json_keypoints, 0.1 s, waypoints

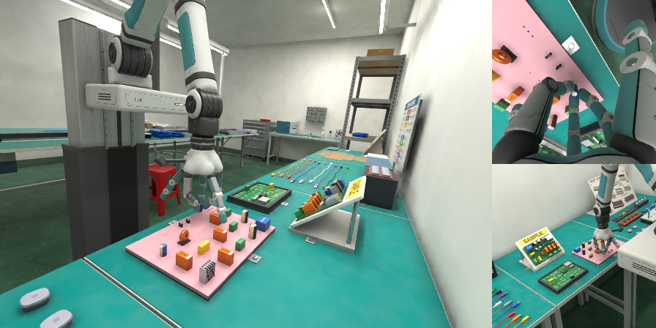R 493 -102 36, 0 0 -100, 3 100 0, 10, tips 0 -12 146, 102 -33 138, 8 11 146, -8 11 146, -99 -32 139. Base. Camera 850 -522 275, -47 86 -22, 86 50 9
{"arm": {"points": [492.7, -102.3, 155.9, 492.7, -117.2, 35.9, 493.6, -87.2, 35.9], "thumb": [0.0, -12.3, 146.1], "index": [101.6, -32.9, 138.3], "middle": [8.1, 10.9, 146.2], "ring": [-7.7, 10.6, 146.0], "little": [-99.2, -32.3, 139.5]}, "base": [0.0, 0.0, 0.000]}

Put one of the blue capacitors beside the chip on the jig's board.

{"arm": {"points": [494.8, -96.4, 170.9, 494.1, -106.4, 50.9, 496.3, -86.5, 50.9], "thumb": [0.0, -8.9, 143.9], "index": [100.1, -32.5, 139.4], "middle": [6.7, 8.7, 144.4], "ring": [-5.7, 8.2, 144.5], "little": [-97.5, -31.7, 140.8]}}
